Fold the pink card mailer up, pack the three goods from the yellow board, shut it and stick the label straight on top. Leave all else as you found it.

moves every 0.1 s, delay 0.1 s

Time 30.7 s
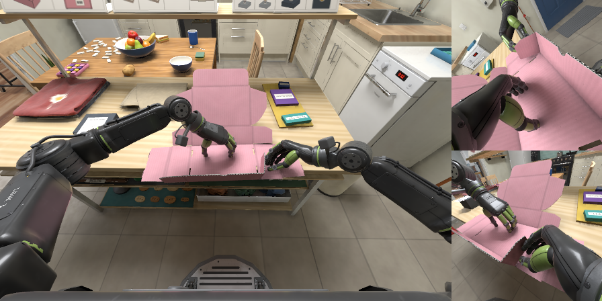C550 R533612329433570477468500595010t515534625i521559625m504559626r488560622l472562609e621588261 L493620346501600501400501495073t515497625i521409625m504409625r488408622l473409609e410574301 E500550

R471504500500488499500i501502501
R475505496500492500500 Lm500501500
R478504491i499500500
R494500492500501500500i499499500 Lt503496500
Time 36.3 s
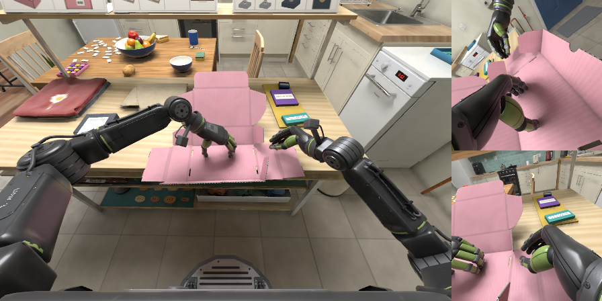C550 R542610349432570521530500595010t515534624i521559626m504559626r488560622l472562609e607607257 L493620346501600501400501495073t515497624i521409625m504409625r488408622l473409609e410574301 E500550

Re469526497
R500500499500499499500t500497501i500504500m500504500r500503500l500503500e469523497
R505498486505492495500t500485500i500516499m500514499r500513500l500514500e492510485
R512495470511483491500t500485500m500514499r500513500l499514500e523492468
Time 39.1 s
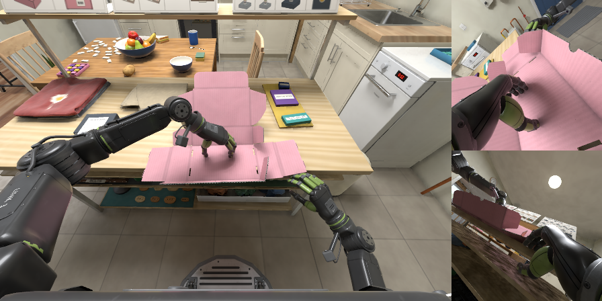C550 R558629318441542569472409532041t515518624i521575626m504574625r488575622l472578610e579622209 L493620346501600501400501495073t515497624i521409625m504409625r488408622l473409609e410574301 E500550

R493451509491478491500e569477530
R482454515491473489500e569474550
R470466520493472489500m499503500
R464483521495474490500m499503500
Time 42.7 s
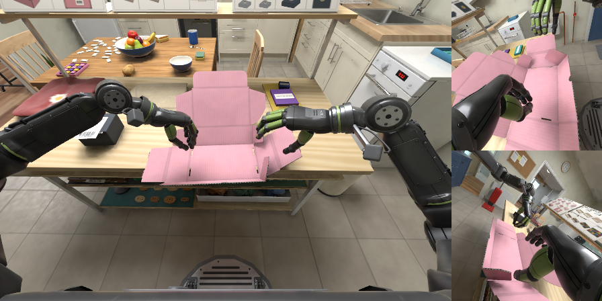C550 R529583329461592510411460522073t515503624i521591625m504591625r488591622l473589609e607591280 L469596333522596481421506439000t516456621i521445624m504444624r488440622l472438609e381563277 E500550

R460518524498489484500 L466498483492484494500m500497501
R462526523499489484500 L466498481492484493500t500504501i500498500
R464528523499489485500 L466498481492484494500
R474534518499492488500 L466498482492483494500
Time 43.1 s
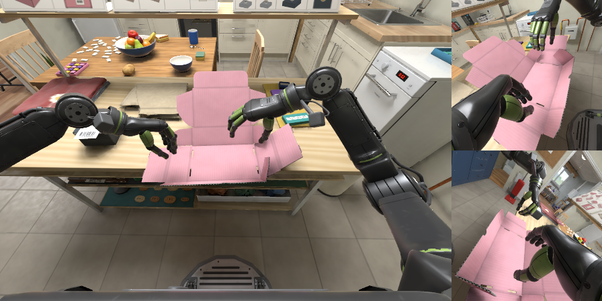C550 R513592339484599501402484506073t515503624i521591625m504591625r488591622l473589609e588586298 L455596325536591477438505422010t515466624i521441625m504440625r488440622l472438609e372560259 E500550

R485541512500496491500 L467499482492482494500
R491545508501498493500 L480509478494480492500
R492544507501498494500 L495519474496477490500
R495535505 L501522474497476490500
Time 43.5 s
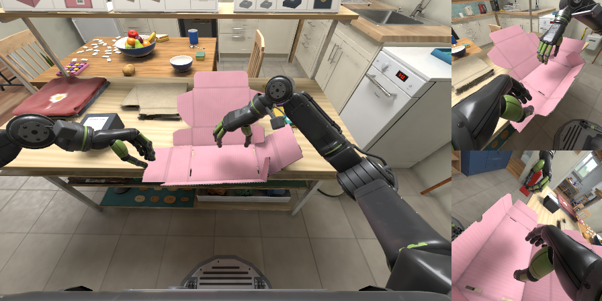C550 R506610345498600499400498500073t515503624i521591625m504591625r488591622l473589609e580589300 L445598317552584481464502407010t515466624i521440625m504440625r488440622l472438609e368552239 E500550

R499524502501500499500 L502521477498478491500
R501515500 L502518480499481492500
R501509499 L502513484499485493500
R501504499 L502510487499488494500e500499488
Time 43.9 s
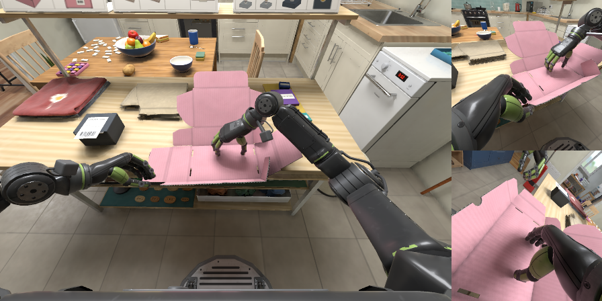C550 R505620346500600500400500499073t515503624i521591625m504591625r488591622l473589609e579592299 L445607309565576498495502400011t515466624i521440625m504440625r488440622l472438609e368546229 E500550

R501502499 L502510489499489495500e500507488
R501502499 L501510489499489496500e500510487
R501503499 L505510491499491496500
R501507499 L512510498
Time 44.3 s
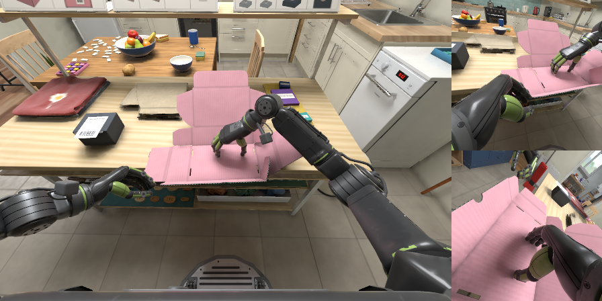C550 R505621346500600500400500499073t515503624i521591625m504591625r488591622l473589609e580592299 L446611305570570508511500401011t515466624i521440625m504440625r488440622l472438609e368549225 E500550

R501509499m500500501 L519512504
L522512507
L519508511499501500500
Rt501502500 L513500522499505500500
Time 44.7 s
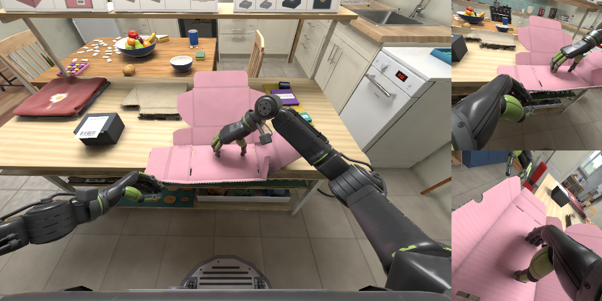C550 R505621347500600501400500499074t515501624i521590625m504589625r488591622l473589609e580592299 L454615307571569509513500401010t515466624i521441625m504440625r488440622l472438609e368554237 E500550

Rt501503500m500502501 L509495531500510501500
L511494536501514500500e505493542
Rt501504501i500501501 L516494534500516500500i501499501
Rm500503502 L522491528500517500500
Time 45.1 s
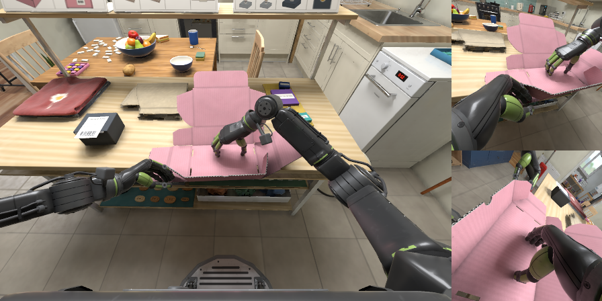C550 R505622346499600501400499499074t515501624i521590625m504590625r488591622l473589609e580593299 L458615319572569498497500400010t515466624i521441625m504440625r488440622l472438609e370551255 E500550

L524490520501515501500
Rt501504501i500501500m500503501 L522492513501513501500e524464543
Rt501503500i500503499 L521496506500511500500i500498500e521479532
Rt500506500i500500499m499500500 L523499502499512500500e520487529
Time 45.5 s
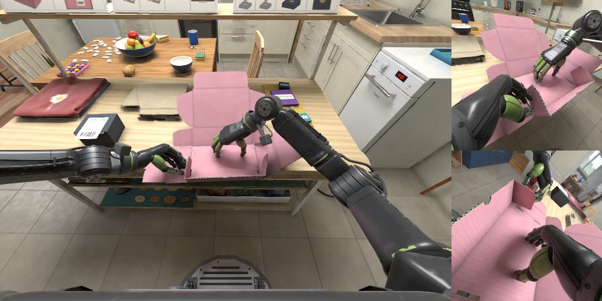C550 R505621346499600501400499499074t515502625i521591626m504590625r488591622l473589609e579592298 L467612326570570484476501403010t515466624i521442625m504440625r488440622l472438609e379537274 E500550

Rt500511500i500496500m500498500 L526503501500511500500i500497500e519496527
Rt500515500i500493501m500497500 L526506499500508500500i500498501e515505522
Rt500512500i500496500m500498500 L523506495500504500500i499500500
Rt500508500i500497500m500499500 L510503494500500500500t501500500
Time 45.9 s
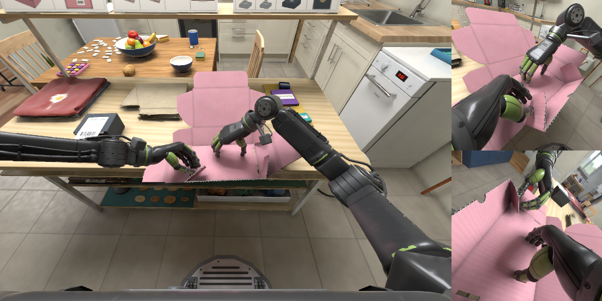C550 R505621346500600501400500499072t515503624i521591626m504590625r488591622l473589609e579592298 L477613326567569473462500407011t514466624i521439626m504440625r488440622l472438609e386538283 E500550

Rt500505500i500498500 L486499498500496500500i500502499
Rt500504501m500500501 L469495503500494500500
Rt500503501 L467494504500494500500e485495476
Rt500502500i500499500 L472495504500495500500e484503476
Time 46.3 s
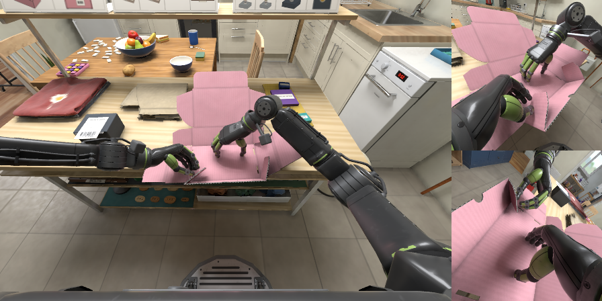C550 R505621346500600501400500499071t515503624i521590625m504589625r488591622l473589609e579592299 L471613326568569477467500405010t515466624i521441625m504440625r488440622l472438609e381536276 E500550

Rt500502500m500501500 L473495504500495500500e484507475
L467493506500494500500e483509470
L462494512500493501500e486509472
Rt500502500 L463495530500491501500e494506488
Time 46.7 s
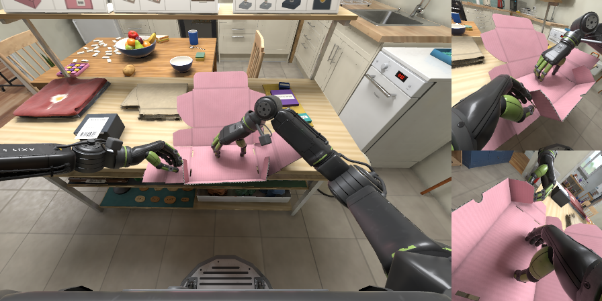C550 R505622346500600501400500499071t515503624i521590625m504589625r488591622l473589609e579593299 L457611328570569483476501403010t515466624i521441625m504440625r488440622l472438609e374540264 E500550

Ri500501500 L466494547499488500500e502501505
L468494555499487500500e507500516
Rt500501501 L472496556500489501500
L487500554500494501500
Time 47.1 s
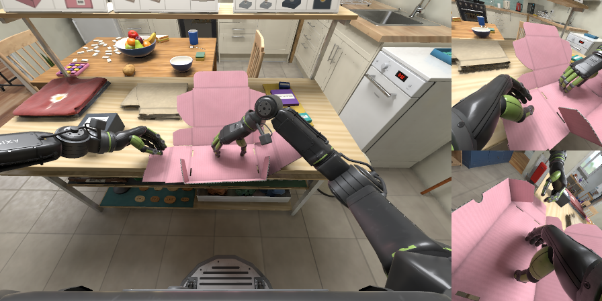C550 R505621346500600501400500499072t515503624i521590625m504589625r488591622l473590609e579592298 L442608348572569494492500400010t515466624i521441625m504440625r488440622l472438609e376541269 E500550

L502503552
L509505552501499500500
L512506546501499500500
Rt500501500 L519511526
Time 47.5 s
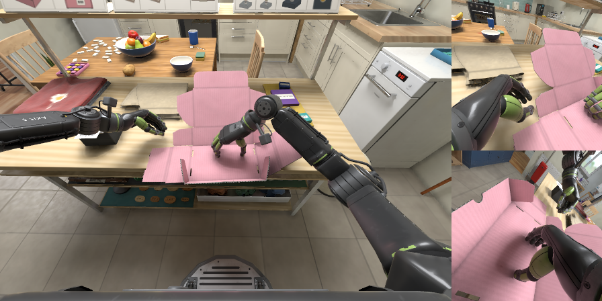C550 R505621346500600501400500499071t515503625i521590625m504589625r488591622l473590609e579592299 L441610371572569497496500400010t515466624i521441625m504440625r488440622l472438609e387545286 E500550

L526514507
L528516499
L525512493500498500500
L514501477500494500500
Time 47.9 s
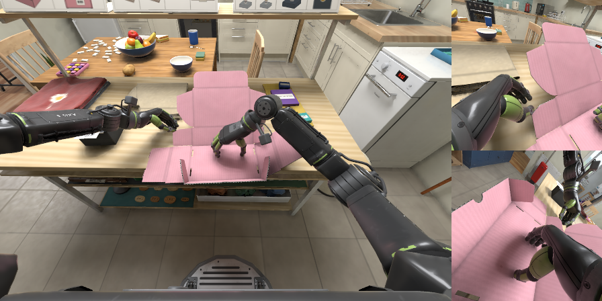C550 R505621346500600501400500499071t515503624i521590625m504589625r488591622l473590609e579592298 L451616375572569498497500400008t515464624i521441625m504440625r488440622l472438609e391548290 E500550

L508494465500492500500
L507497472500495500500t502510503
Lt501514504
Lt500516504
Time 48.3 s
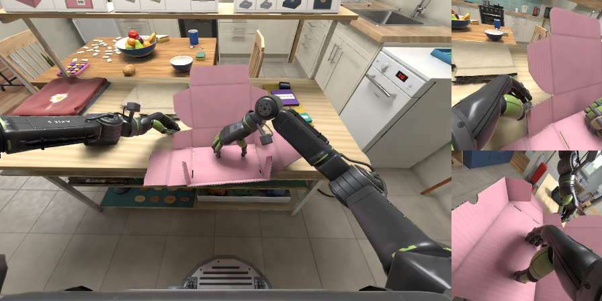C550 R505621346499600501400499499074t515500624i522589625m505589625r488591622l473590609e580592299 L452613368572569505506501400000t516456622i521441625m504440625r488440622l472438609e386543285 E500550

Lt499517504
L510506489499498500500t499518504
L516504473499491500500t499518504
L525503461499485500500t499519503e489500486
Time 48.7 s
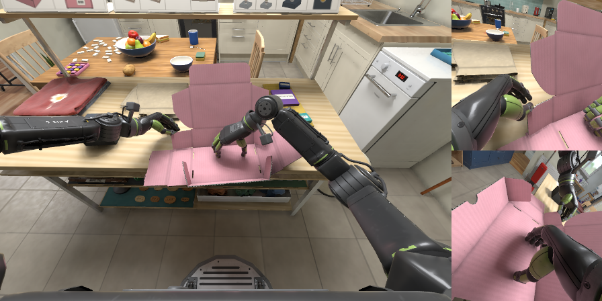C550 R505621346499600500400499499074t515500624i522589625m505589625r488591622l473590609e580592298 L452612366572569508510501400004t516460623i521441625m504440625r488440622l472438609e385541283 E500550

L533498466500481500500t499516502e492509492
L529489481500480501500t499506500e500513502
L530490491500481500500t500502500e510518514
L531496495500482500500t501498500e517522522
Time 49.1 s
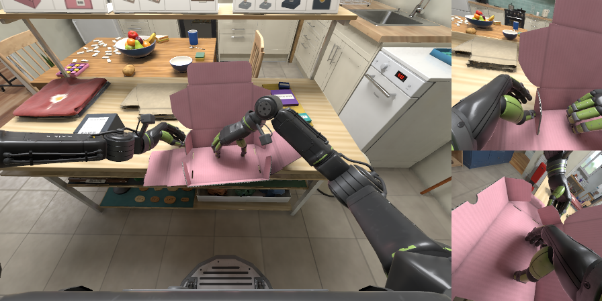C550 R505621346500600501400500499074t515500624i522590625m505590625r488591622l473590609e579592299 L464611355567570525536500407022t514477626i521441625m504440625r488440622l472438609e385546283 E500550

Re499504498 L531501498500485500500t501496500e522523526
L529506500500489499500t501491499e524523524
L524507504500494499500t500491499i500500501e521522518
L513506504500499500500t500493499e510518507
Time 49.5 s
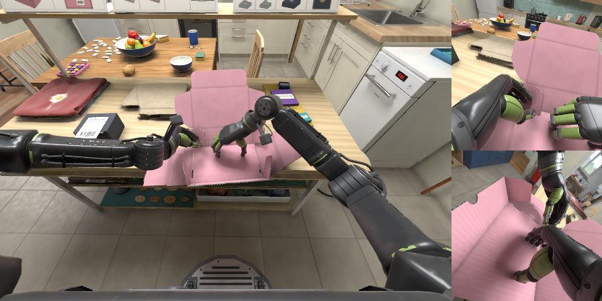C550 R505621346500600501400500499074t515500624i522589625m505589625r488591622l473590609e579592298 L476612355561570538553499416015t515471625i521441625m504440625r488440622l472438609e394556293 E500550

L491501496500504500500
L471497488500507500500
L462494484501508500500i500499500
L463494483501508500500
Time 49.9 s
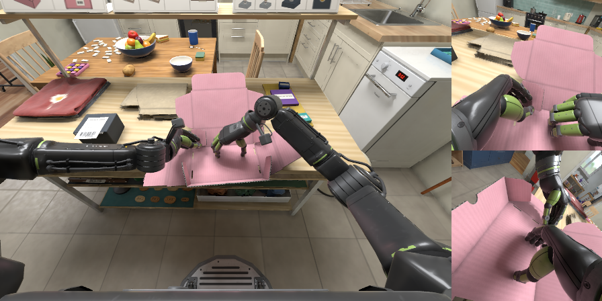C550 R505621346500600501400500499074t515500624i522589625m505589625r488591622l473590609e579593298 L470612352563570534548499412010t515466625i521441626m504440625r488440622l472438609e384556283 E500550

L464494483500509500500e470487457
L469494486500508500500
L483496492
hold
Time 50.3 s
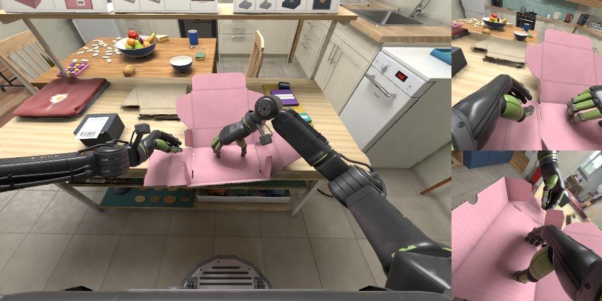C550 R505622346500600501400500499074t515500624i522589625m505589625r488591622l473590609e579593299 L456610345566570527538500408011t515466625i521440626m504440625r488440622l472438609e375553268 E500550

hold
hold
hold
hold
L500500501
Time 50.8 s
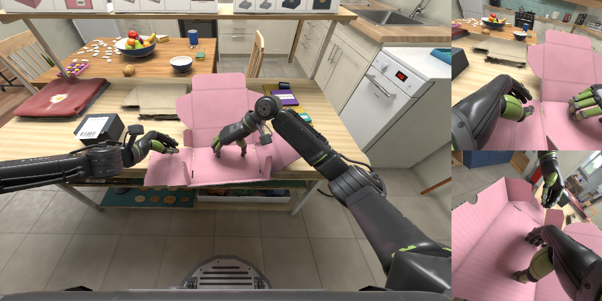C550 R505622346499600501400500499074t515500624i522589625m505589625r488591622l473590609e579593298 L456610345566570527538500408011t515466625i521440626m504440625r488440622l472438609e375553268 E500550

hold
hold
L501500500
Le498505497
Le498511495
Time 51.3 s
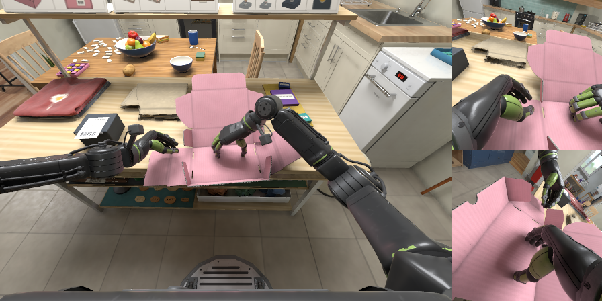C550 R505622346500600501400500499074t515500624i522589625m505589625r488591622l473590609e579593299 L456610345566570527538500407011t515466625i521440626m504440625r488440622l472438609e375553268 E500550

Le498517493
Le498516493
Le499515494
L501499501e499515494
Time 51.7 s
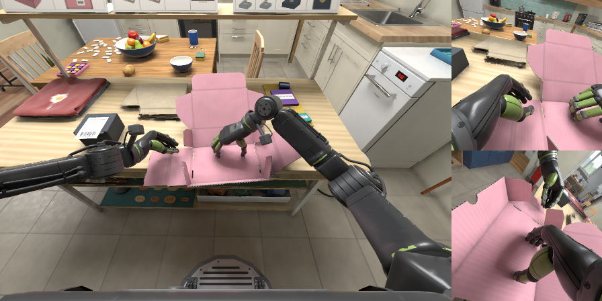C550 R505621346500600501400500499074t515500624i522589625m505589625r488591622l473590609e579593298 L456610345566570527538500408011t515466625i521440626m504440625r488440622l472438609e374560265 E500550

Le499517493
Le500518493
L501500500500500499500e501517493
Le501517493
